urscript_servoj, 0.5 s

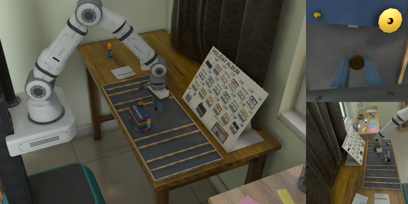R joints 19 31 109 0 40 -27, 536 -164 56, 0 0 -100, -14 99 0, 23. Torso joints 396. Camera -32 -1389 1112, 32 73 -60, 92 -40 1
servoj([0.3315, 0.5395, 1.9070, 0.0021, 0.6978, -0.4756])
rq_move(201)
set_torso([0.396])

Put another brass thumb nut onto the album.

servoj([0.3940, 0.4059, 1.9867, 0.0007, 0.7511, -1.5770])
rq_move(254)
